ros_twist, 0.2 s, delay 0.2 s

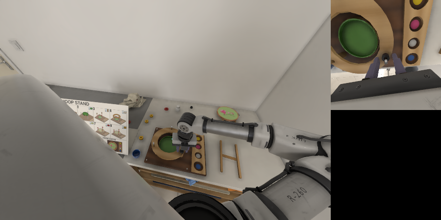R 522 157 86, 1 -1 -100, 55 -84 1, 36. Base. Camera 236 51 648, 58 45 -68, 61 -79 0

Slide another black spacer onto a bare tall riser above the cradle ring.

twist: {linear: {x: 0.100, y: 0.026, z: 0.073}, angular: {x: 0.01, y: 0.00, z: 0.04}}
gripper: {position: 0.043}
cmd_vel: {linear: {x: 0.000, y: 0.000}, angular: {z: 0.00}}
